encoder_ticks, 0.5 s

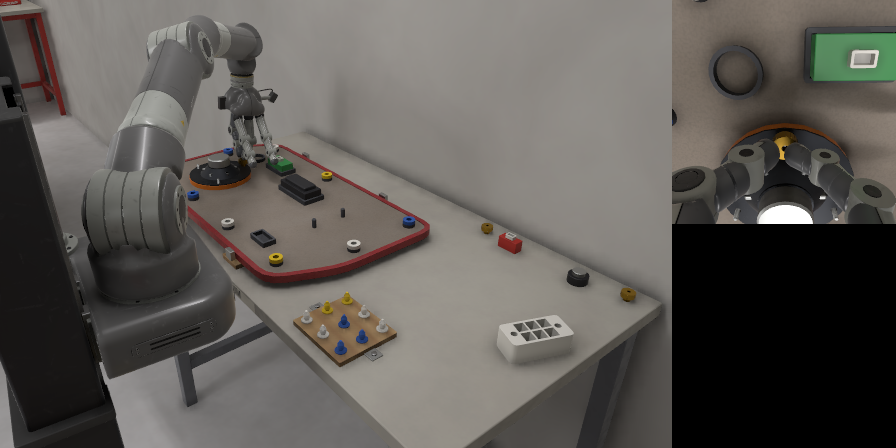R joints -62 64 -17 42 -9 94 109, 455 626 942, -9 0 -100, 5 -100 0, 3, tips 0 -16 176, 30 122 159, 0 10 177, -30 123 158. Torso joints 762. Base. Camera -54 -757 1516, 43 76 -48, 86 -51 -2
1341,2782,1860,2520,1944,3121,3289,3,0,-16,176,30,122,159,0,10,177,-30,123,158,762,0,0,2048

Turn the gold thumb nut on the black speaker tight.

1346,2777,1871,2522,1932,3127,3232,12,0,-17,176,30,125,156,0,18,179,-30,124,157,761,0,0,2048
